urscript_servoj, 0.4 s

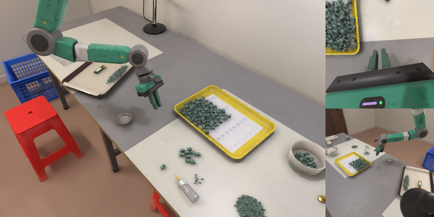R joints 23 -37 22 121 -2 -69 42, 87 -257 99, 6 -38 -92, -99 -16 0, 11. Torso joints 340. Camera -353 -836 777, 46 56 -69, 77 -64 -1
servoj([0.4098, -0.6420, 0.3755, 2.1037, -0.0383, -1.1987, 0.7323])
rq_move(229)
set_torso([0.340])

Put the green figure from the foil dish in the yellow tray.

servoj([0.1986, -0.7593, 0.4586, 2.1007, 0.1791, -1.0459, 0.3578])
rq_move(204)
